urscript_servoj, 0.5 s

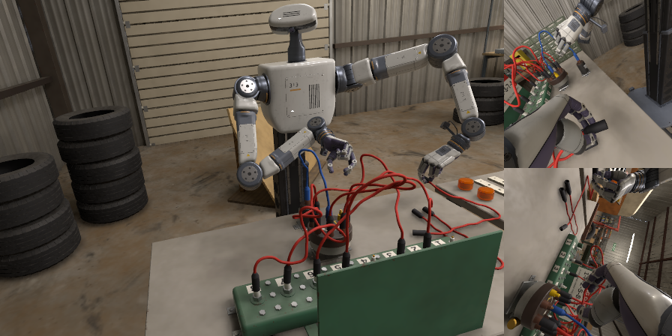R joints 33 12 -81 130 -35 -103 -9, 418 0 214, 74 -52 -42, 57 82 0, 32, tips 15 24 125, 23 71 126, 7 70 125, -10 40 66, -21 39 60. L joints -62 128 11 89 -4 55 64, 425 348 120, -17 -9 -98, -1 100 -9, 12, tips 13 -33 124, 24 -59 125, 6 -60 125, -10 -43 55, -22 -42 51. Torso joints 820. Base. Camera 1393 -488 674, -91 18 -37, 23 97 -9
servoj([0.5720, 0.2154, -1.4136, 2.2631, -0.6110, -1.7939, -0.1556]) # right
rq_move(171) # right
set_thumb([0.015, 0.024, 0.125]) # right
set_index([0.023, 0.071, 0.126]) # right
set_middle([0.007, 0.070, 0.125]) # right
set_ring([-0.010, 0.040, 0.066]) # right
set_little([-0.021, 0.039, 0.060]) # right
servoj([-1.0764, 2.2357, 0.1988, 1.5585, -0.0775, 0.9666, 1.1087]) # left
rq_move(223) # left
set_thumb([0.013, -0.033, 0.124]) # left
set_index([0.024, -0.059, 0.125]) # left
set_middle([0.006, -0.060, 0.125]) # left
set_ring([-0.010, -0.043, 0.055]) # left
set_little([-0.022, -0.042, 0.051]) # left
set_torso([0.820])
set_base([0.000, 0.000, 0.0000])

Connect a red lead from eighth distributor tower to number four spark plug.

set_index([0.024, 0.070, 0.126]) # right
set_middle([0.007, 0.070, 0.126]) # right
servoj([-1.0976, 2.2544, 0.1758, 1.5837, -0.0952, 0.9302, 1.1188]) # left
rq_move(255) # left
set_thumb([0.016, -0.057, 0.115]) # left
set_index([0.022, -0.047, 0.121]) # left
set_middle([0.005, -0.047, 0.119]) # left
set_ring([-0.010, -0.043, 0.056]) # left
set_little([-0.021, -0.042, 0.051]) # left
set_base([0.000, 0.000, 0.0001])
